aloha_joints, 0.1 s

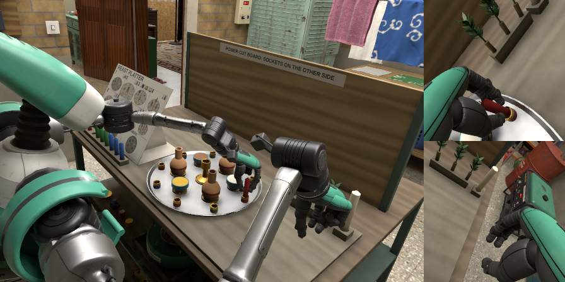R joints 118 97 -71 111 -93 87 -160, 448 -460 207, -1 0 -100, 99 -12 -1, 23, tips 15 28 124, 24 66 125, 6 66 125, -10 40 66, -22 39 59. L joints 105 1 -84 71 60 -68 50, 606 -163 68, 4 -2 -100, -90 42 -4, 8, tips 14 -35 125, 24 -58 126, 6 -58 125, -10 -43 56, -22 -42 51. Torso joints 154. Base. Camera -29 -672 620, 61 65 -45, 75 -65 7
[1.832, 0.016, -1.475, 1.241, 1.049, -1.186, 0.865, 0.09, 0.014, -0.035, 0.125, 0.024, -0.058, 0.126, 0.006, -0.058, 0.125, -0.010, -0.043, 0.056, -0.022, -0.042, 0.051, 2.056, 1.695, -1.233, 1.939, -1.620, 1.518, -2.789, 0.24, 0.015, 0.028, 0.124, 0.024, 0.066, 0.125, 0.006, 0.066, 0.125, -0.010, 0.040, 0.066, -0.022, 0.039, 0.059, 0.154, 0.000, 0.000, 0.000]

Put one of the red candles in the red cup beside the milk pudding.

[1.831, 0.016, -1.475, 1.241, 1.048, -1.186, 0.866, 0.11, 0.014, -0.034, 0.125, 0.024, -0.060, 0.126, 0.006, -0.061, 0.125, -0.010, -0.043, 0.056, -0.021, -0.041, 0.051, 2.056, 1.695, -1.233, 1.939, -1.620, 1.518, -2.789, 0.24, 0.015, 0.028, 0.124, 0.023, 0.066, 0.125, 0.006, 0.067, 0.125, -0.010, 0.040, 0.066, -0.021, 0.039, 0.059, 0.154, 0.000, 0.000, 0.000]
